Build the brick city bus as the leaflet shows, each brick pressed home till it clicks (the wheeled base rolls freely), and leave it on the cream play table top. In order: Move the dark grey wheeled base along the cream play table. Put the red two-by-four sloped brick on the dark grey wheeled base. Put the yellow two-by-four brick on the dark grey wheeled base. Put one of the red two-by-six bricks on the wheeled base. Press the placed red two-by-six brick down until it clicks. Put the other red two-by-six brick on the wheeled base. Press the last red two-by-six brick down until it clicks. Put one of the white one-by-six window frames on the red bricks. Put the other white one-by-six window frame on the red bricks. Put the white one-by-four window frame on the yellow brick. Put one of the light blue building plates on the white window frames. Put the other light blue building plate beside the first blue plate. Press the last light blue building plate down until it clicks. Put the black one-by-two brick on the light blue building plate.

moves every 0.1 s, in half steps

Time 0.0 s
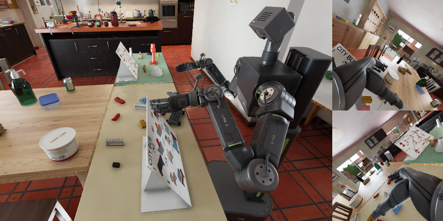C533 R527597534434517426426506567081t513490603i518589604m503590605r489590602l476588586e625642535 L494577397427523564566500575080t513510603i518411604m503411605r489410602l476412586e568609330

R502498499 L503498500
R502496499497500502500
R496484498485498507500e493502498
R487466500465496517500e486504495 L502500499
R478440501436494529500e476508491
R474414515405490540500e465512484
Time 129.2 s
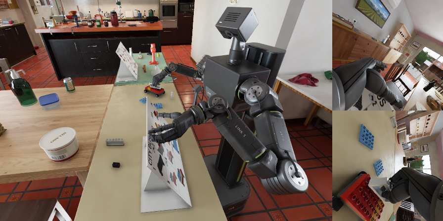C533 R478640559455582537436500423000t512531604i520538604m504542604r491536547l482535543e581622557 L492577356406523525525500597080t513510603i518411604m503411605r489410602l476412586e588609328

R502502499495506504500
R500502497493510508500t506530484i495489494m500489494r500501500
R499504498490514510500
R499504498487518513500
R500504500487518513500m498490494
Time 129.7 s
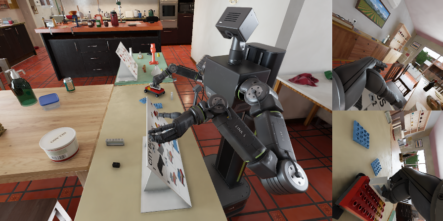C533 R478640558454581536430491430000t512532603i519539604m507542605r491536547l482535543e583625554 L492577356406523525525500597080t513510603i518411604m503411605r489410602l476412586e588609328

R500504497487516513500
R502504499490514510500
R500504497490512507500
R500504500494508505500
R500502500495506504500
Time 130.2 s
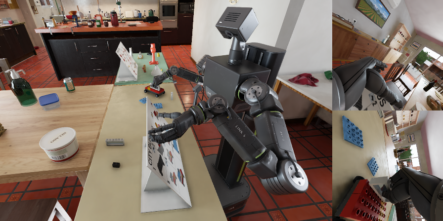C533 R477641558452581534424482437000t512532603i519539604m505543605r491536547l482535543e584629549 L492577356406523525525500597080t513510603i518411604m503411605r489410602l476412586e588609328

R500502500
R502504499
R502506499
R503506500
R501506502
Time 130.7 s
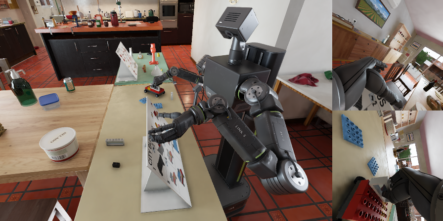C533 R477643558452581534424481438000t512532603i519539604m505543605r491536547l482535543e585630548 L492577356406523525525500597080t513510603i518411604m503411605r489410602l476412586e588609328

hold
Rm499489493
hold
hold
R503498500
R503494500
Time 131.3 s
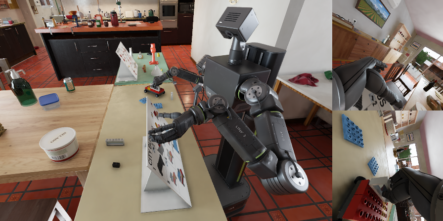C533 R477643558452581534424481438000t511532603i519539604m506543604r491536547l482535543e585630548 L492578356406523525525500597080t513510603i518411604m503411605r489410602l476412586e588609328

R501492502500498500500
R502490503498496501500
R502494503
hold
R503502500500498500500
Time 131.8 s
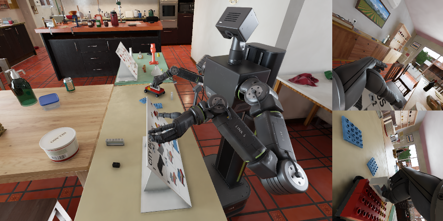C533 R477641558451581533425480437000t511532603i519539604m506543604r491536547l482535543e585630549 L492577356406523525525500597080t513510603i518411604m503411605r489410602l476412586e588609328

R503506500
R502506499
R500506500
R500504500
R503504500t507529484i496489494
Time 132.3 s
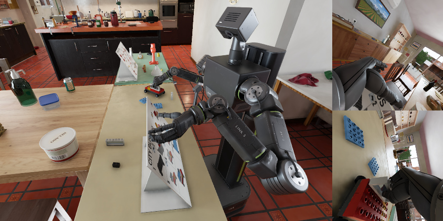C533 R477643558451581533425481436000t511532603i519539604m506543604r491536547l482535543e585630548 L492577356406523525525500597080t513510603i518411604m503411605r489410602l476412586e588609328

R503504500
hold
hold
hold
R501504502500500500500
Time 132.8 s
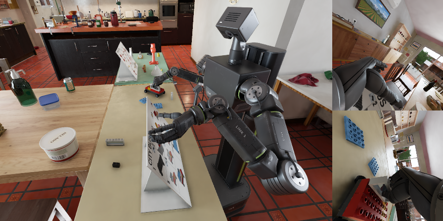C533 R478643558451581533425481436000t512532603i520539604m506543605r491536547l482535543e585630548 L492578356406523525525500597080t513510603i518411604m503411605r489410602l476412586e588609328

hold
R501510502498500501500t507529484i495489495m498488492
R500514503497500502500
R500518503497500502500
R500524503497500502500
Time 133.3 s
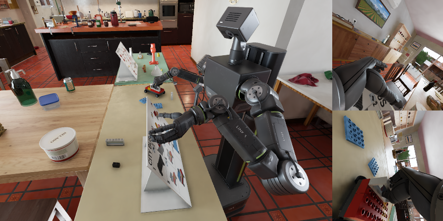C533 R478643558450580532426479437000t512531603i520538604m505542604r491536547l482535543e585630548 L492577356406523525525500597080t513510603i518411604m503411605r489410602l476412586e588609328

R500526503497500502500
R500526503497500502500
Rt505528486i496489494
hold
hold
